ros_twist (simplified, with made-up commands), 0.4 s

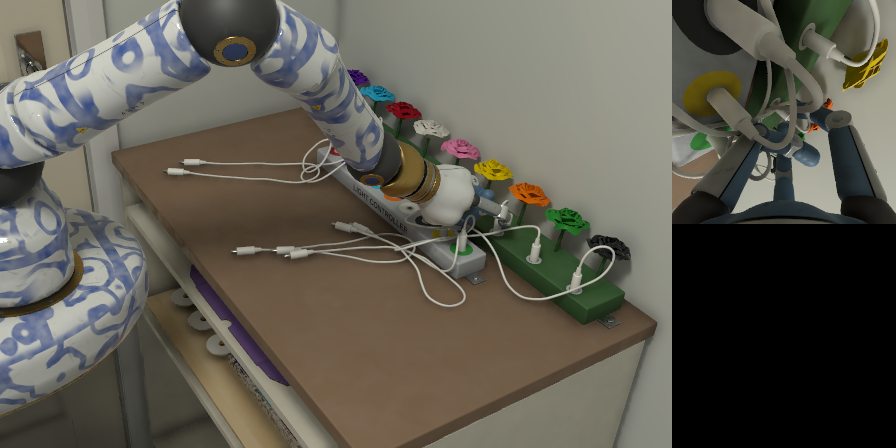R 703 -156 906, 81 -11 -58, 57 -10 82, 27, tips 0 29 102, 15 9 147, -15 9 146. Base. Camera -67 -922 1585, 45 70 -55, 85 -52 4

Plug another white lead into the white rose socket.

twist: {linear: {x: -0.059, y: 0.019, z: 0.072}, angular: {x: 0.09, y: 0.10, z: -0.05}}
gripper: {position: 0.026}
thumb: {thumb_x: 0.000, thumb_y: 0.000, thumb_z: 0.000}
index: {index_x: 0.000, index_y: 0.000, index_z: 0.000}
middle: {middle_x: 0.000, middle_y: 0.000, middle_z: 0.000}
cmd_vel: {linear: {x: 0.000, y: 0.000}, angular: {z: 0.000}}
